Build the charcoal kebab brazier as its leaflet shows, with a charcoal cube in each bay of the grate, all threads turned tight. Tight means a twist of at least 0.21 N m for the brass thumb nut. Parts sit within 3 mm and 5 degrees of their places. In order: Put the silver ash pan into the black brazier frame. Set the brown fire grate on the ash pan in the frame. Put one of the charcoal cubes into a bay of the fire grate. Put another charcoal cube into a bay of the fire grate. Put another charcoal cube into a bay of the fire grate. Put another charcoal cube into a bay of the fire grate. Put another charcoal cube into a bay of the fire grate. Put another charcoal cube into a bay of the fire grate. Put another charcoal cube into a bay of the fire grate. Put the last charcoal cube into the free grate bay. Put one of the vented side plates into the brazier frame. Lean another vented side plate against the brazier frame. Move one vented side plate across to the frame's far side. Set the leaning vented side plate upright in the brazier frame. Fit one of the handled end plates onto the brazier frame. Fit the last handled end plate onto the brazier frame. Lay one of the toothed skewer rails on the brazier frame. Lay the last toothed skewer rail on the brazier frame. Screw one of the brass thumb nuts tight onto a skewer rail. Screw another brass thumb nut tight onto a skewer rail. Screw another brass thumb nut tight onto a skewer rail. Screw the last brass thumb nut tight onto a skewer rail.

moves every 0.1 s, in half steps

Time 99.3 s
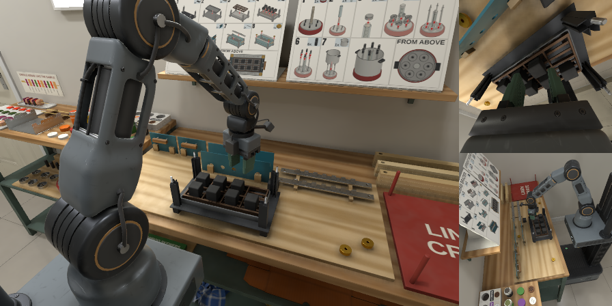C531 R505602406500600501570501428043e466502350

R508482505500540500500
R510482505500538500500
R510484505500538500500
R510484505500538500500
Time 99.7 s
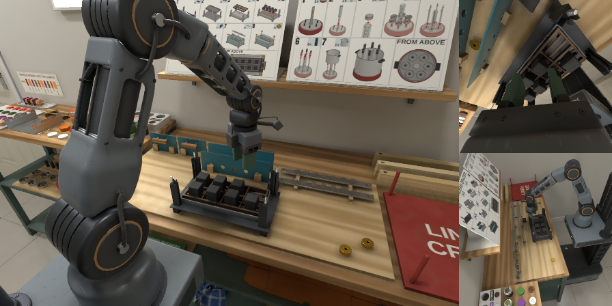C531 R507598407500600501546501411043e466501349

R510484505500538500500
R513486507500538500500
R515488507500538500500
R515488507500538500500
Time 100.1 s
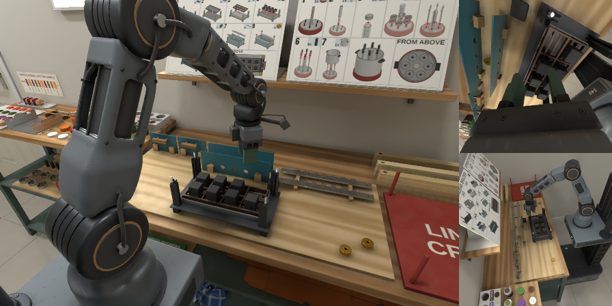C531 R509595409500600501522501403043e467501349

R517490507500538500500
R517490509500540500500
R517494509500540500500
R517494509500538500500
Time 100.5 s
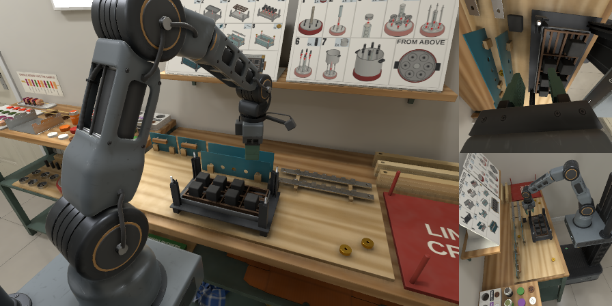C531 R513593411500600501489501401043e469502350

R519496509500538500500
R519496509500538500500
R517498509500538500500
R517498509500538500500
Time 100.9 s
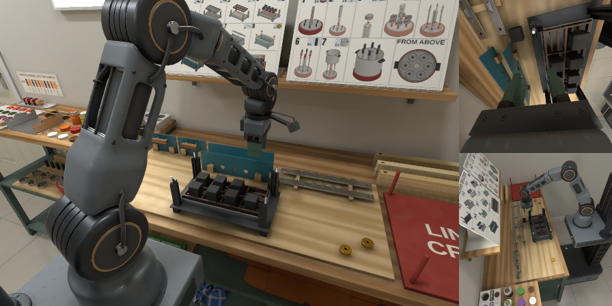C531 R517592413500600501462501408043e471504352

R519500509500538500500
R519502509500538500500
R519502509500540500500
R519502509500540500500
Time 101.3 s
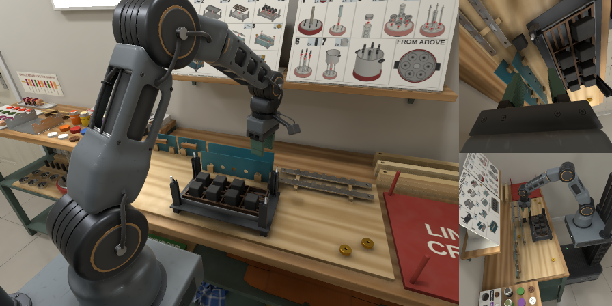C531 R521593414500600501437501423043e473506354

R519502511500538498500
R517504511500538498500
R517504509500538500500
R517508507500538500500
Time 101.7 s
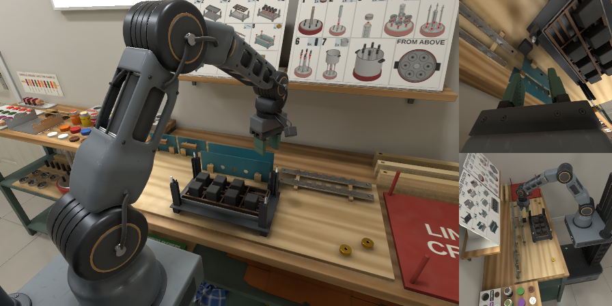C531 R525594416500600501417501444043e476508356

R517508507500538500500
R515510507500538500500
R515512509500538500500
R515512507500538500500
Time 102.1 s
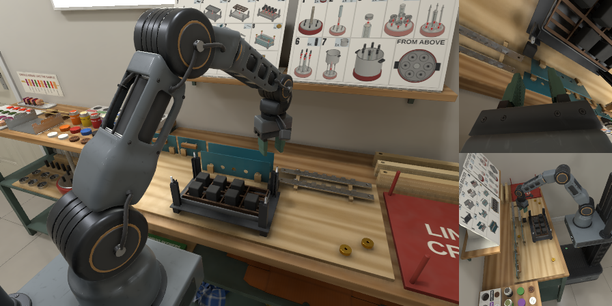C531 R528596418500600501405500469043e478510358

R513514507500538500500
R510516505502538500500
R510516505500538500500
R508516503500540500500
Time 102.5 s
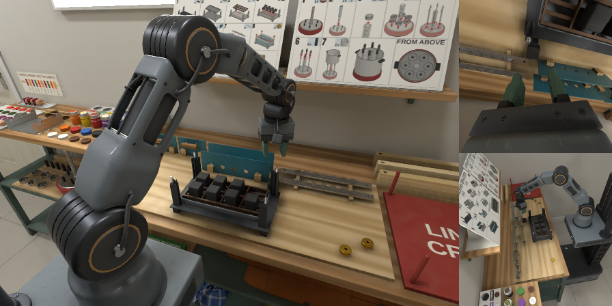C531 R530599419500600501400500498043e480513360

R508520503500540498500
R506524504500538498500
R506526504500536500500
R504530504500532500500
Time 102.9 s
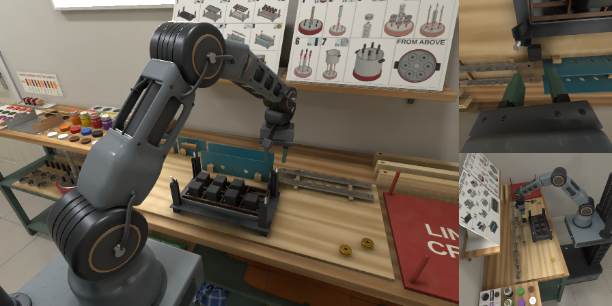C531 R532604420500600501403500526043e482515362

R504534502500522500500
R502526502500512500500
R500512500
R500502500
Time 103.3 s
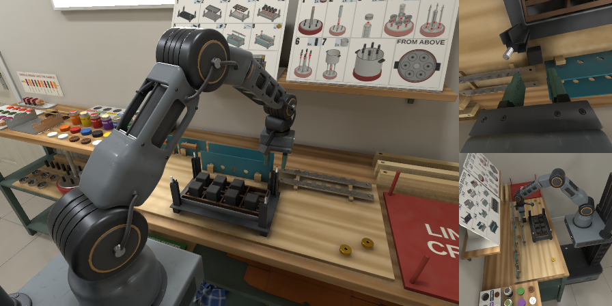C531 R532609420500600501406500534043e484517364

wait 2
R500502500
R500506500
R500510500500502500500
R500512498
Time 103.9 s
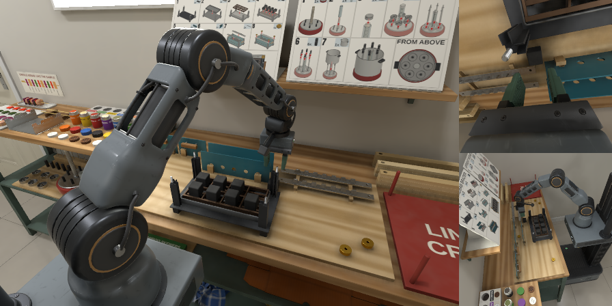C531 R532610420501600501406500533043e484518364

R500512498
R500512500
R500512500
R500512500
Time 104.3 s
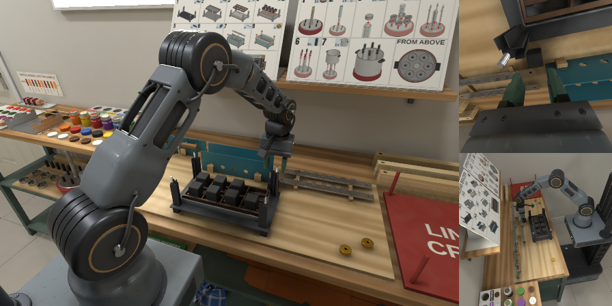C531 R532613420501600501406500534043e485519365

R500512500
R500512500
R498510500
R498510498
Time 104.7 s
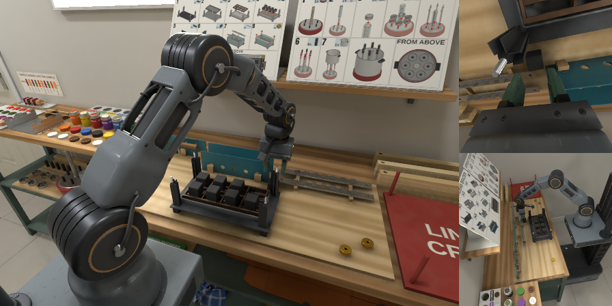C531 R532615420501600501406500534043e485520365

R500512500
R502512500
R500512500
R500512500
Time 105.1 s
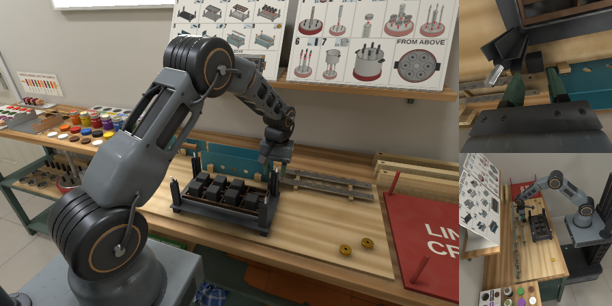C531 R532618420501600501406500534043e486521366

R500512500
R500510500
R500510500
R500512500
